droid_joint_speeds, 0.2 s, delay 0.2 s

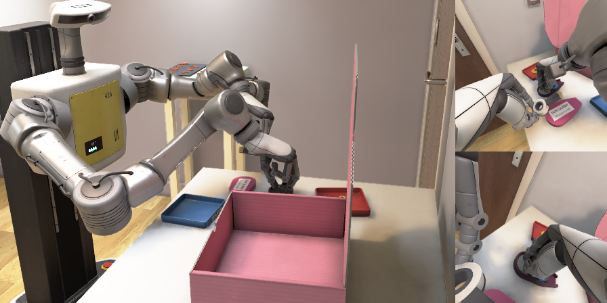R joints 67 39 -48 109 47 -86 62, 696 -51 24, 4 11 -99, 97 22 6, 3, tips 17 39 134, 27 58 136, 6 59 135, -11 46 61. L joints 69 44 -47 129 53 -92 99, 593 18 82, 2 -40 -92, -100 -5 0, 3, tips 16 -37 134, 17 -64 135, 7 -48 67, -11 -47 60. Torso joints 465. Base. Camera 1103 -1160 551, -41 84 -35, 90 43 -3

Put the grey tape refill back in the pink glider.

[0.00, 0.00, 0.00, 0.00, 0.01, 0.00, 0.00, 0.95, 0.000, -0.030, 0.005, 0.005, 0.025, 0.005, 0.000, 0.010, 0.000, 0.000, 0.000, 0.000, 0.00, 0.00, 0.00, 0.00, 0.00, 0.00, 0.00, 1.00, 0.000, 0.000, 0.000, 0.000, 0.000, 0.000, 0.000, 0.000, 0.000, 0.000, 0.000, 0.000, 0.000, 0.000, 0.000, 0.00]
